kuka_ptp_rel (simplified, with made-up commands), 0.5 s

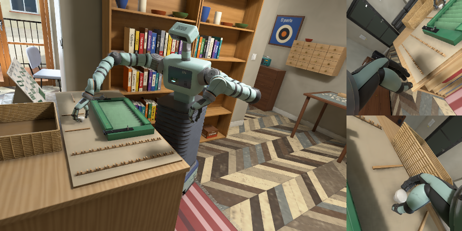R joints 95 55 -105 66 88 -40 62, 699 -297 35, -1 0 -100, 100 -9 -1, 46, tips 13 10 104, 20 68 105, 5 68 105. L joints 51 81 -23 106 106 -81 34, 541 325 190, 0 0 -100, -91 42 0, 12, tips 12 -27 104, 20 -51 105, 6 -52 105. Torso joints 191. Base. Camera 1403 642 600, -82 -41 -40, -50 86 13

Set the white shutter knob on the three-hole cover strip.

R: GRIP(28.5)
R: SET_thumb({thumb_x 0.0, thumb_y 8.7, thumb_z 0.0})
R: SET_index({index_x 0.0, index_y -9.8, index_z 0.0})
R: SET_middle({middle_x -0.1, middle_y -9.6, middle_z 0.0})
L: GRIP(11.6)
